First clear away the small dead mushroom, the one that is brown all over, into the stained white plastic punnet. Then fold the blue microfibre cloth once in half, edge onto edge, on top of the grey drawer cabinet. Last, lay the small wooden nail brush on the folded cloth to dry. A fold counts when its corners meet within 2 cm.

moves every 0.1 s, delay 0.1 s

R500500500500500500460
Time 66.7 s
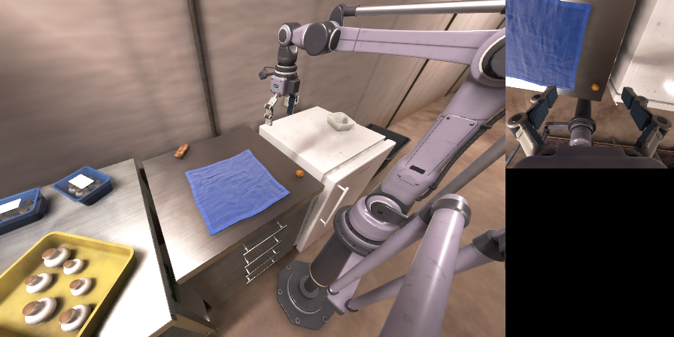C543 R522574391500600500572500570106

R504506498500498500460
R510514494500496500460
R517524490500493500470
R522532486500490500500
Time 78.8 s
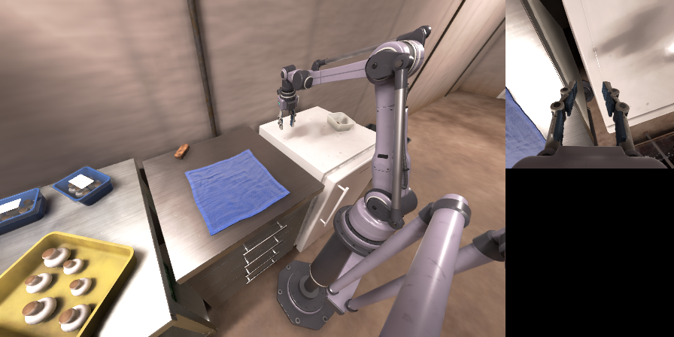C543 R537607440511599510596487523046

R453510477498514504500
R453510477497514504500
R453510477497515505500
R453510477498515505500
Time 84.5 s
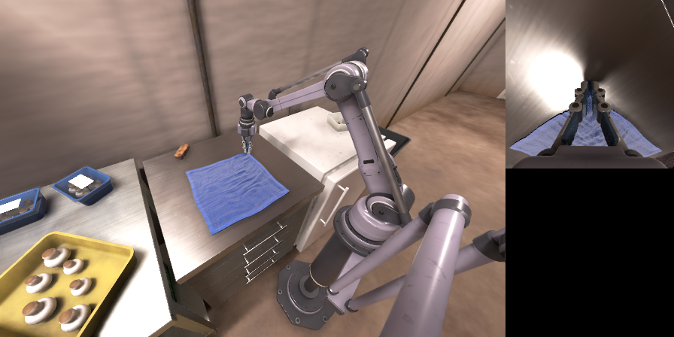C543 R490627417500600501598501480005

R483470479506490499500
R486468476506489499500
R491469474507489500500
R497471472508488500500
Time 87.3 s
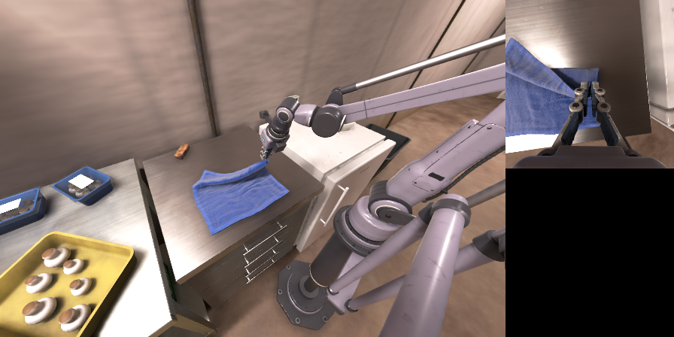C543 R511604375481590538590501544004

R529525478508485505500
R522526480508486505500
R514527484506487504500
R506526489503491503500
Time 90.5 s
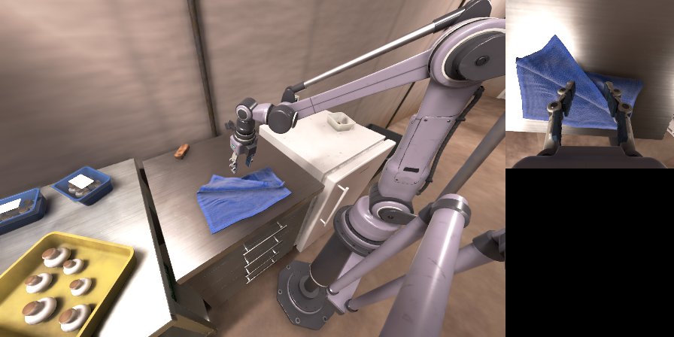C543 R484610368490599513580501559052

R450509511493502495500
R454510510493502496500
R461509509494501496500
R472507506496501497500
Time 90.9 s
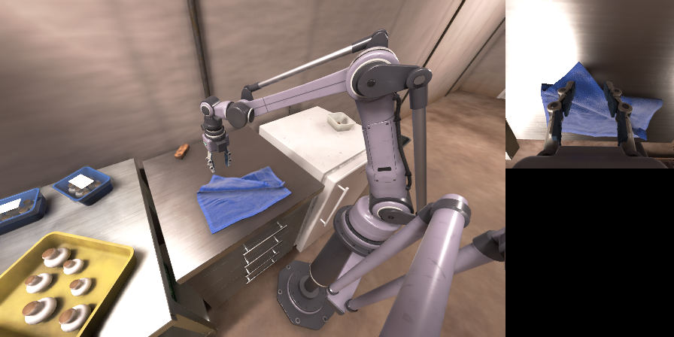C543 R463614373498600503582500557052

R486503503
hold
hold
R501500500
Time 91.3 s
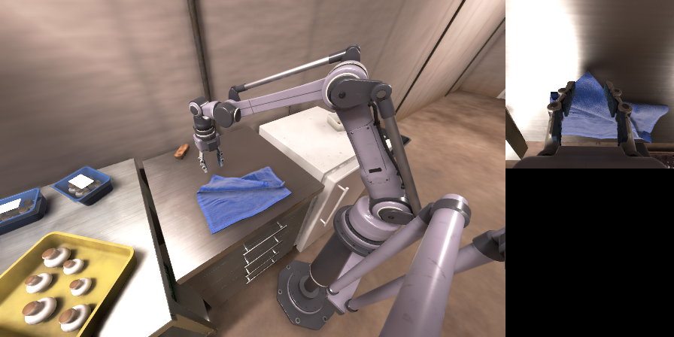C543 R458615374500600500583500556052

R500503500
R499512499
R498519498500501500500
R497523498500502500500
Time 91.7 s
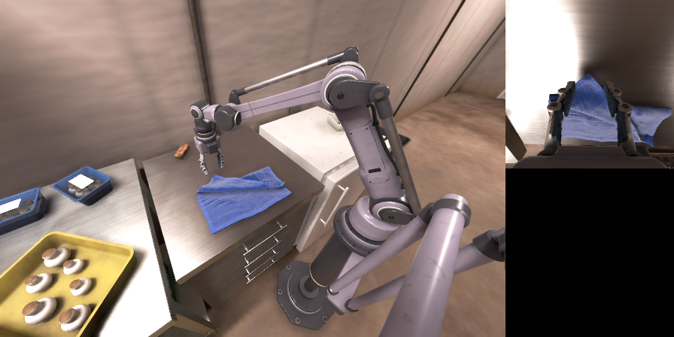C543 R458619373500600500583500556052

R497523498
R498520498500501500500
R498514498
R499507499500501500500
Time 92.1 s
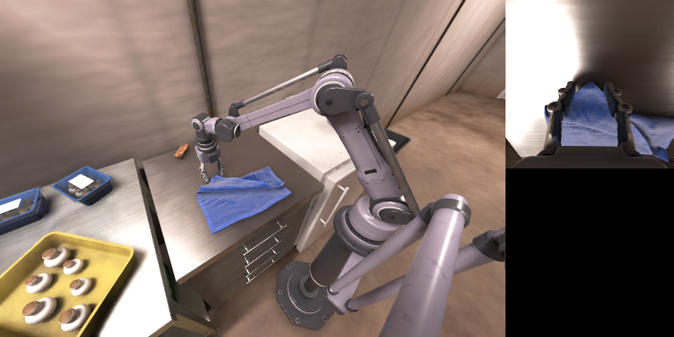C543 R457628373500600500584500554052

hold
hold
R501501497
R503501495
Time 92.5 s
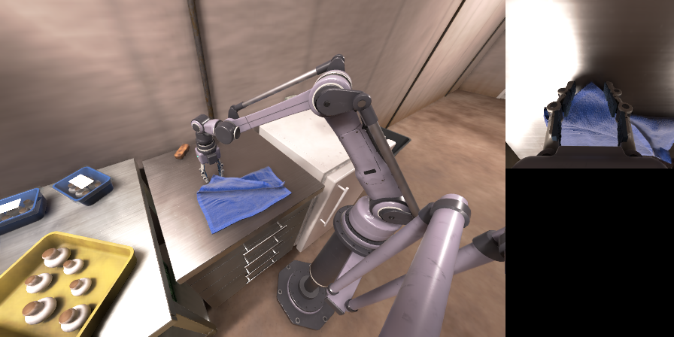C543 R456629372500600501584499554052

R503501495
hold
hold
hold
R500501500500500500490
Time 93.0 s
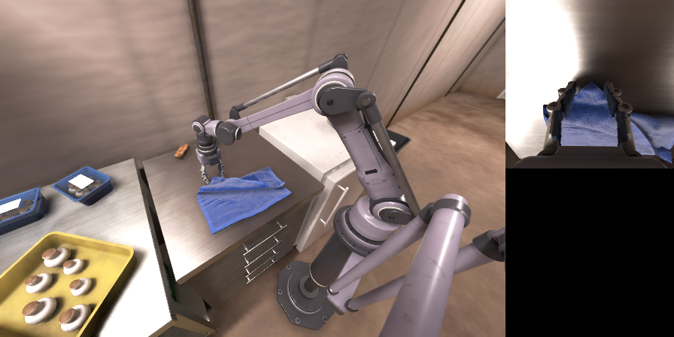C543 R457629371500600501584500554051

R500501500500500500490
R500500500499500500490
R500501500499500501490
R500501500500500501490
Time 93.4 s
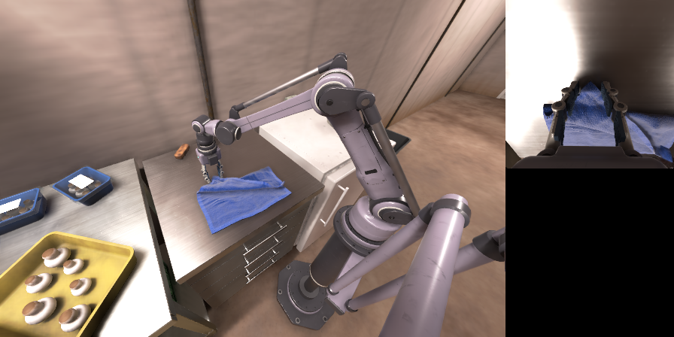C543 R457628371500600500584500554038

R499501499500500500490
R499502499500500500490
R499502500500500501490
R499502500500499501490
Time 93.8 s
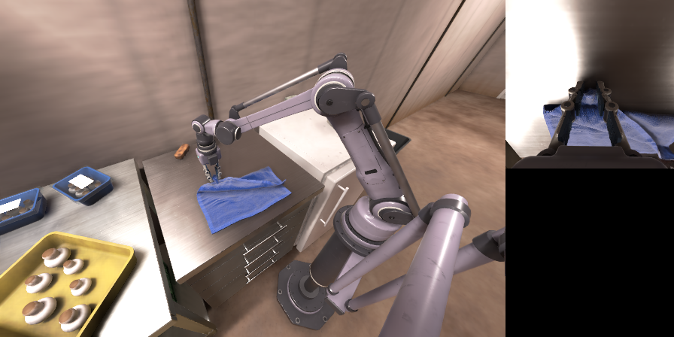C543 R457628371500600500584500554019

R500501500500499500494
R500501500500500500494
hold
hold
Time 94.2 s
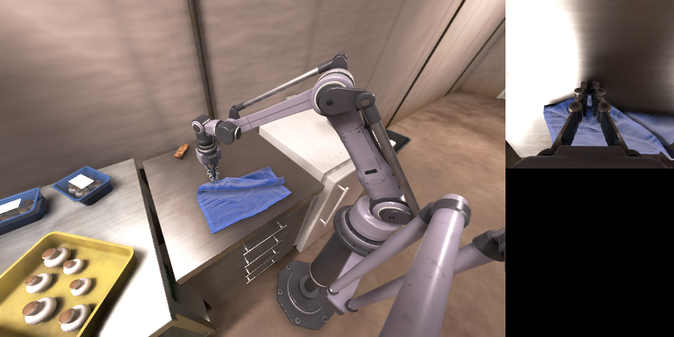C543 R457628371500600500584500554005

hold
hold
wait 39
R502489498502502501500
R503477496504504503500
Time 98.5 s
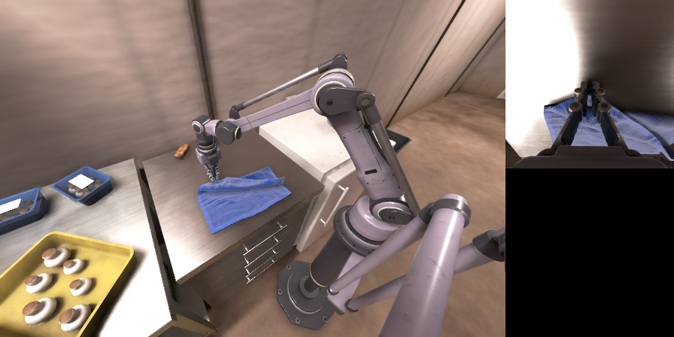C543 R457628371500600500584500554005

R505468493506506504500
R506464491508508504500
R508464487509508504500
R510467482510508504500
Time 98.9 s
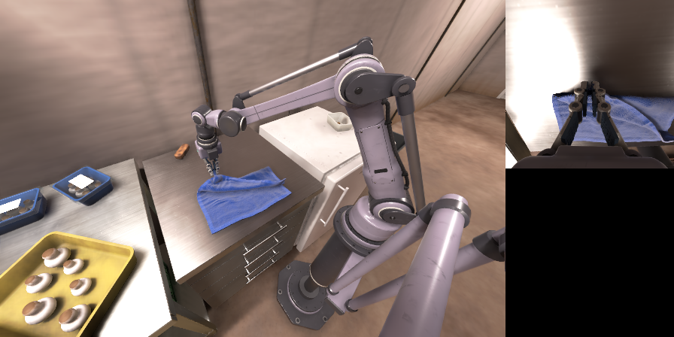C543 R459616368496600509589500546005

R513473476510509504500
R515481471510510504500
R516491469511511504500
R516499469511510503500
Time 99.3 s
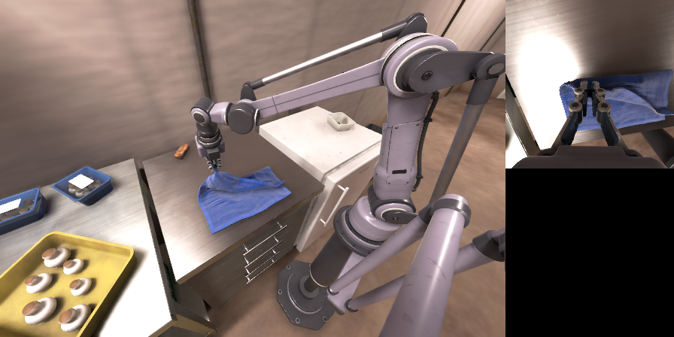C543 R465603358492597524594499534005

R514504470509508502500
R511506475507506502500
R506505486503504501500
R502502495
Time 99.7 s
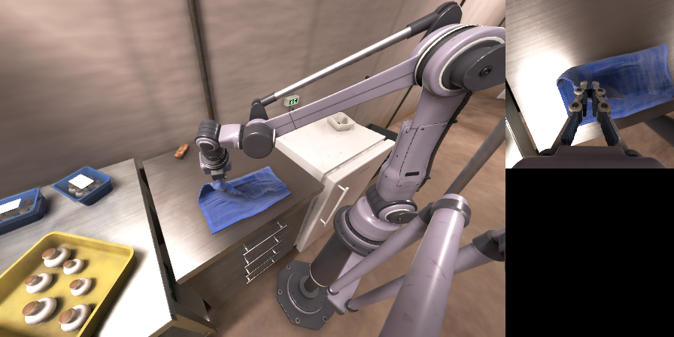C543 R471604345492592539598500522005

hold
hold
hold
R502505492502502500500
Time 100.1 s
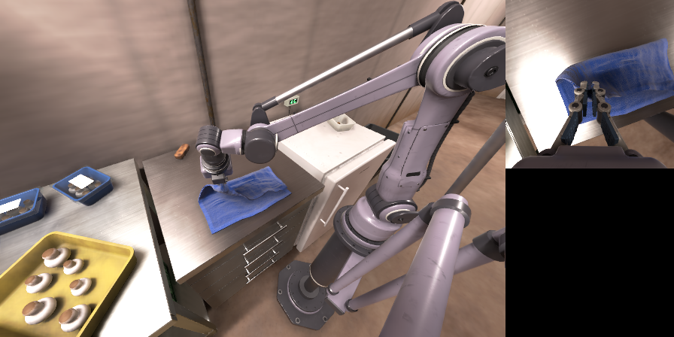C543 R471605344492592539598500520005

R504511482505504500500
R504515475508507501500
R503518471510509501500
R499521470511510501500
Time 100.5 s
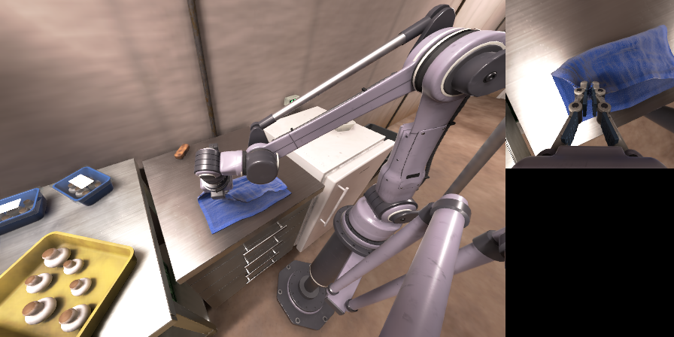C543 R473610336494588548599499513005

R495522472511510500500
R490520477510509500500
R487518482508508500500
R487515487505505500500
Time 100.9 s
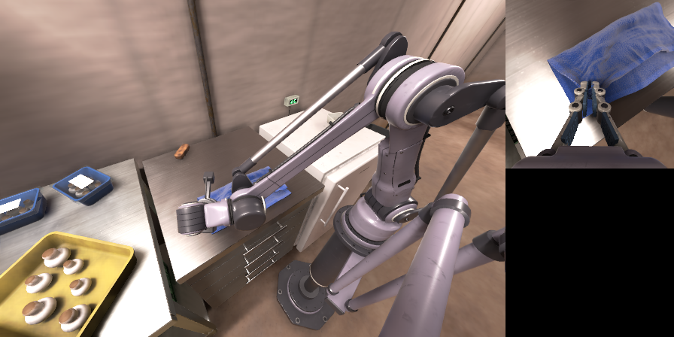C543 R470619324501578562600499498005

R488512491
R492507496
R497503499
hold
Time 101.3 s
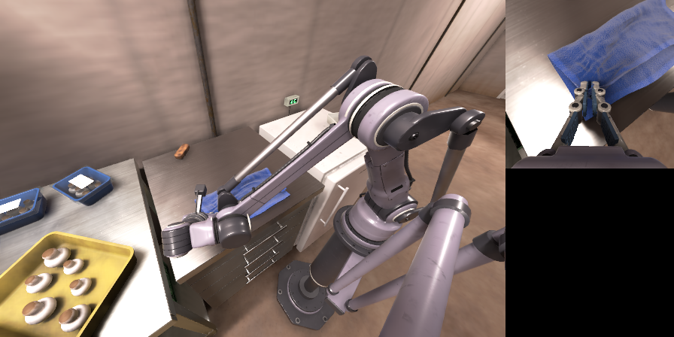C543 R466623321503576564600499495005

R500500500500500500500
R500499500500500500540
R500499500500500500540
R500500500500500500540
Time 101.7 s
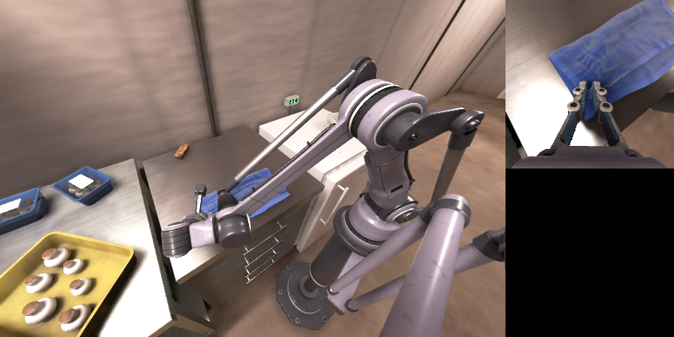C543 R466623321503577564600499496017

R500500500500500500525
hold
hold
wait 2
R500493496497498499500
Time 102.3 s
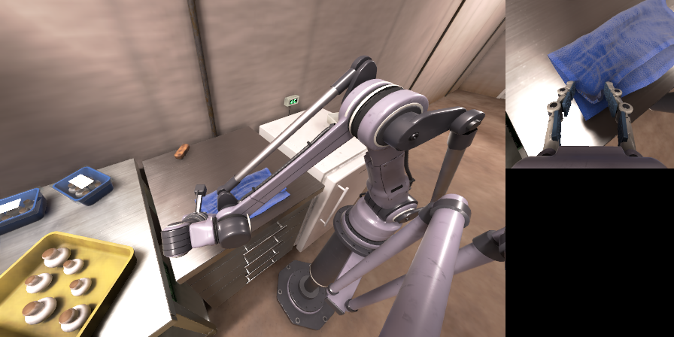C543 R466623321503577564600499496052

R500485492493495498500
R501479490490492498500
R502477492489490497500
R508480499488490497500
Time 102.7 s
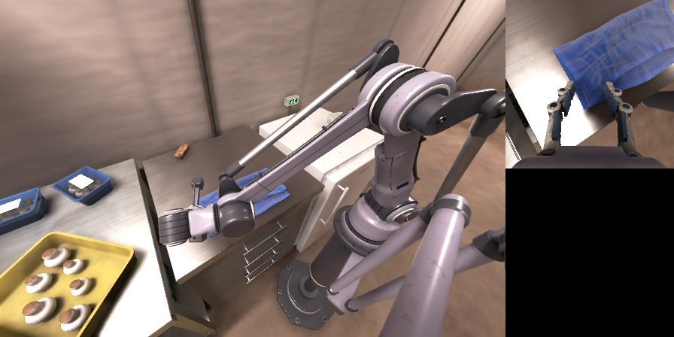C543 R466616318500583555600496505052

R513484507487490497500
R517488514487489497500
R519491518487489497500
R520494519488490497500
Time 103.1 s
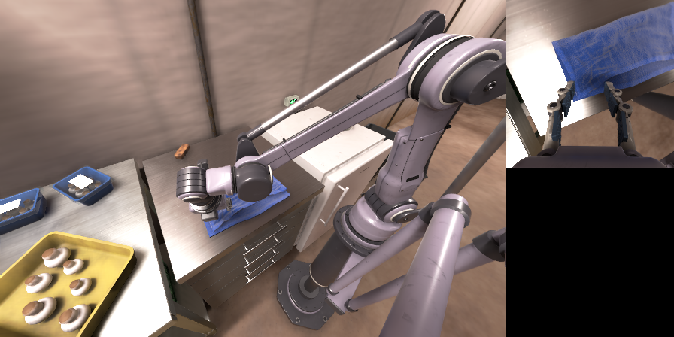C543 R472610322497592538597494522052

R520496519488490497500
R522498521487489497500
R523499522487490497500
R525500523488490497500
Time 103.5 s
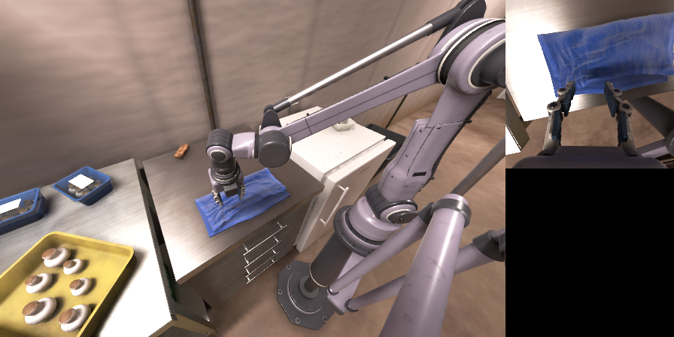C543 R481608331497598519592496538052

R525500524489490497500
R522501521490491498500
R516502516492493498500
R509501509
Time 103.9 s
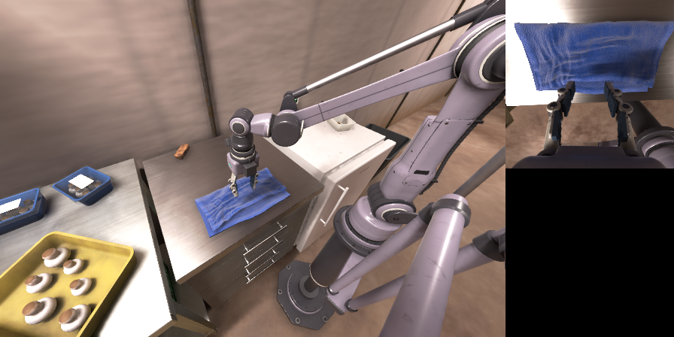C543 R491608340499600502586500551052

hold
hold
hold
R506502503500496500500
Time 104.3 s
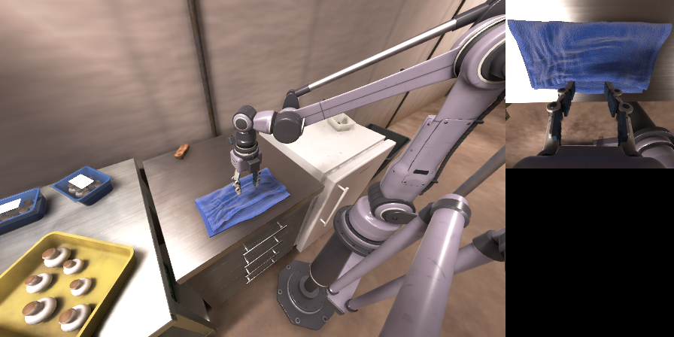C543 R493608342500600500585500552052

R514504506500491500500
R521505508500487500500
R525506510500484499500
R527507511500483499500
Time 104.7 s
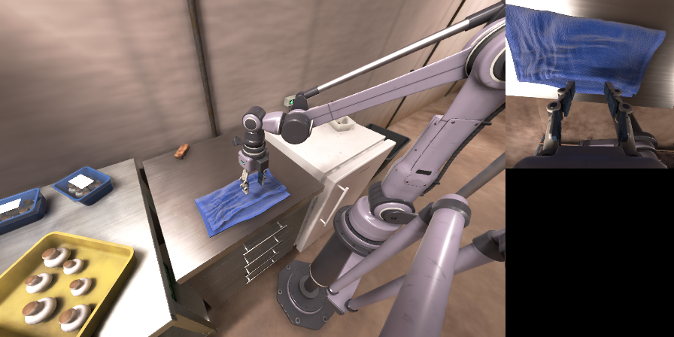C543 R499610345499600500576500564052

R528507511500482500500
R528507511500482500500
R528507511500482500500
R529507511501482500500
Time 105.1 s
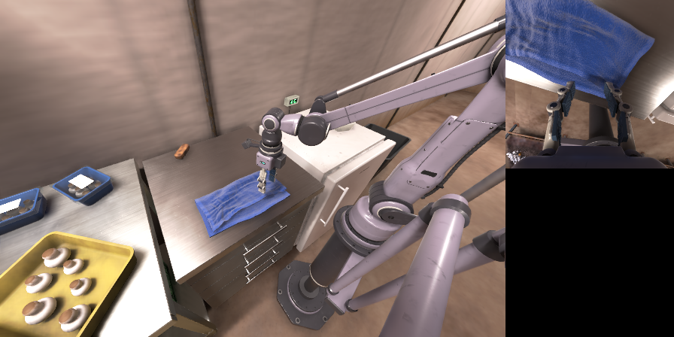C543 R512613350500600500556501583052

R528507511501481500500
R526508511500482499500
R523510510500484499500
R517514507501488499500
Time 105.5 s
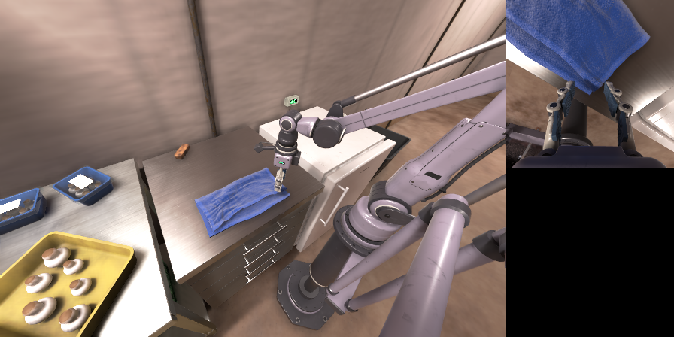C543 R523616355500600500532501595052

R512518504501493500500
R506520502
R501519501
R500512500
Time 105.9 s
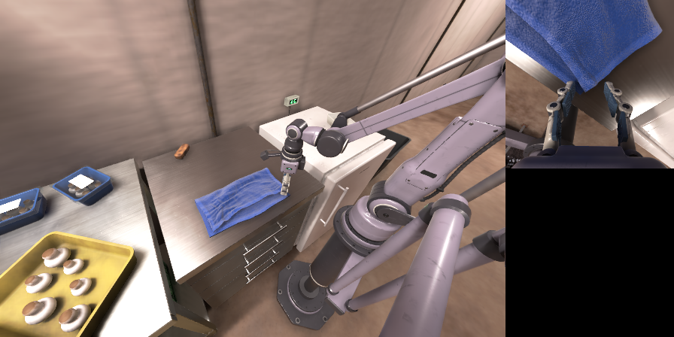C543 R528624356499600500523500597052

R500504500
hold
hold
R500500500500500500460
R500500500500500500460
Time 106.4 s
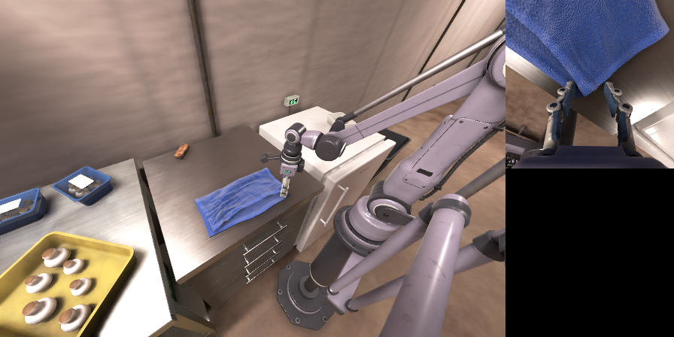C543 R528627356500600500523500597052

R500500500500500500460
R500499500500500500490
R500500500500500500492
R500500500500500500493
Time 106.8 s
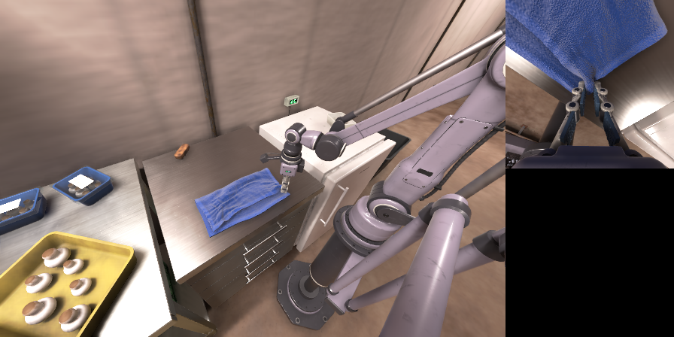C543 R528626356500600500523500597015

R500500500500500500490
R500500500500500500491
R500500500500500500490
R500500500500500500492
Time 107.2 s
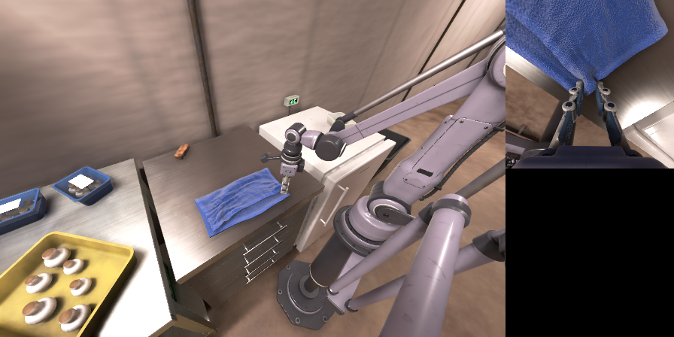C543 R528626356500600500523500597016

R500500500500500500495
hold
hold
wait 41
R503488495
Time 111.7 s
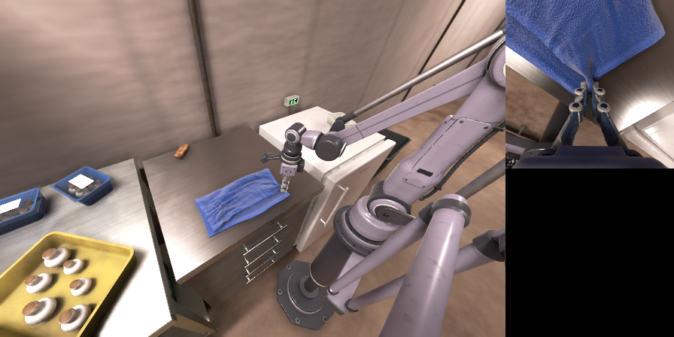C543 R528626356499600501523500597004

R507480489
R510492487
R510507489
R506509493
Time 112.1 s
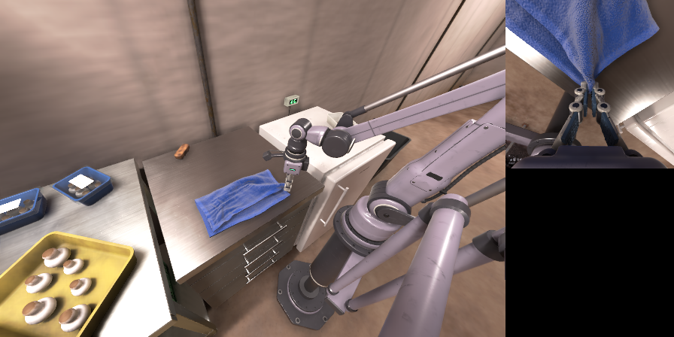C543 R530622353500600501523500597004

hold
hold
hold
R500500500499500500540
R500500500500500500540
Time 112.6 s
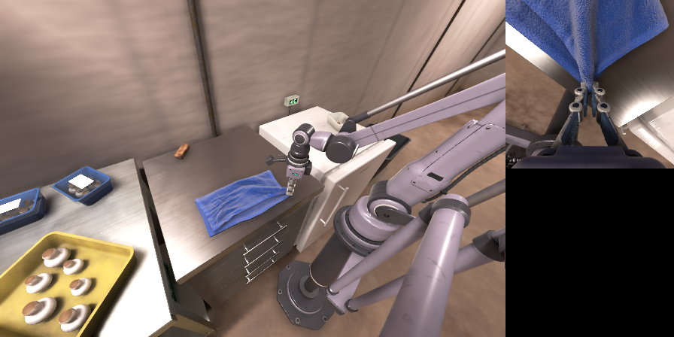C543 R532624351499600501523500597004

R500500500500500499540
R500500500500500500534
R500500500500500500500
hold
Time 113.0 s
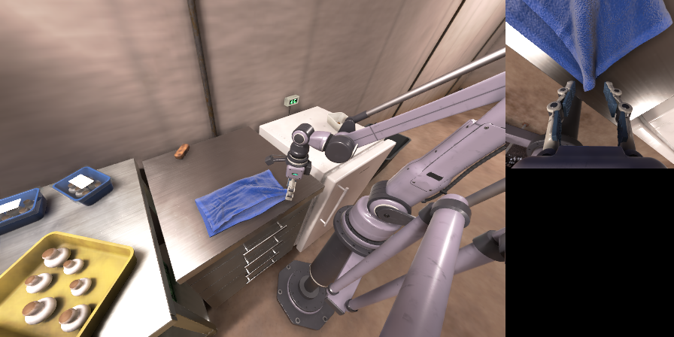C543 R532624351500600500523500597052

hold
hold
R499494500500504500500
R498487499500509500500
R497483498500513500500
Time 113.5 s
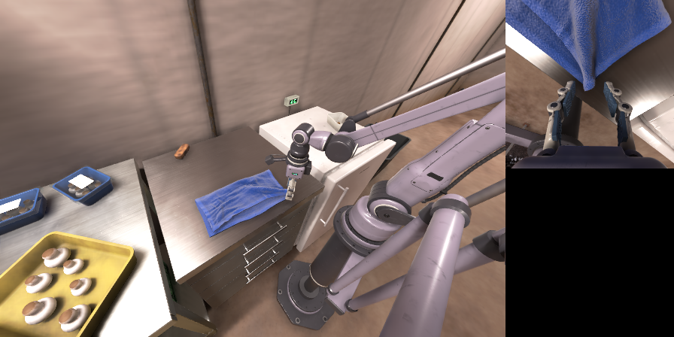C543 R532623351500600500526500597052

R495482498500515500500
R491484498500516500500
R487487497500517500500
R482492497500517500500
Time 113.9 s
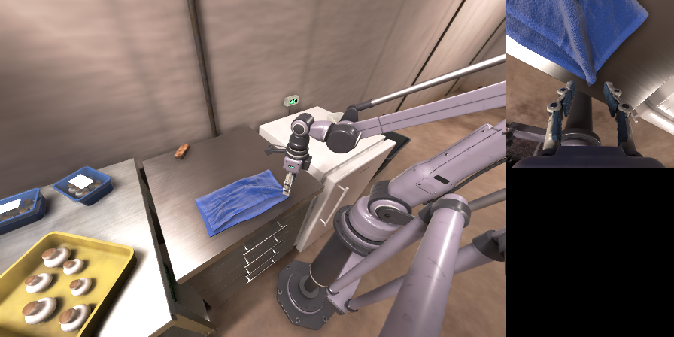C543 R529615350500600500546500589052

R478496497500516501500
R476498497500516501500
R476498497500517500500
R477498497500517500500
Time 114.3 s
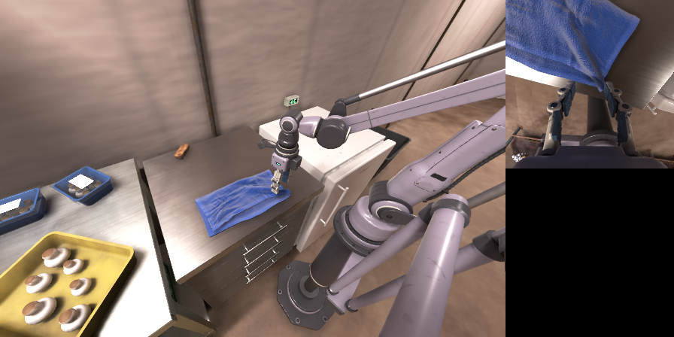C543 R520613349500600501567500574052

R478499497499516500500
R480499498499513501500
R485499498500510501500
R492500499500506500500
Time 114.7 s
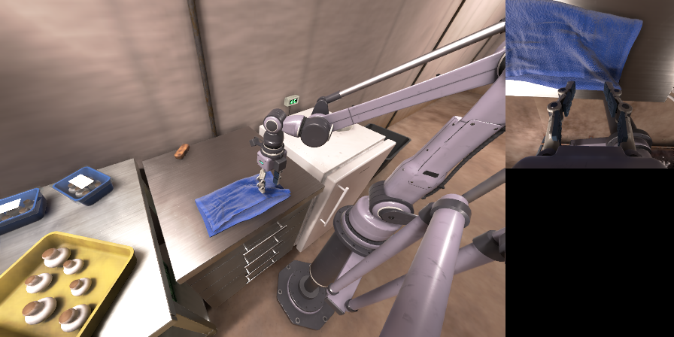C543 R511612347500600500582500557052

R497500499500502500500
hold
hold
R504501501500496500500
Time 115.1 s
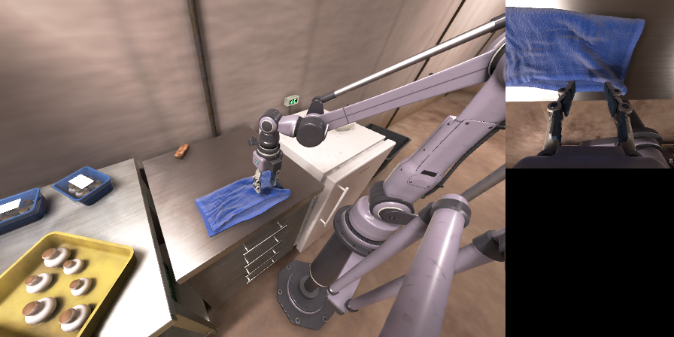C543 R508612347500600500585500552052

R509502501500491500500
R513502501500487500500
R516502502500484500500
R517503502500482500500
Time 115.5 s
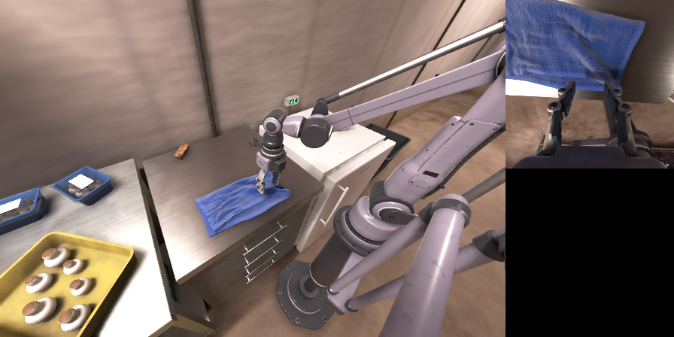C543 R512613347500600500579500562052

R517503502500482500500
R518503502500482500500
R518503502500482500500
R518503502500482499500
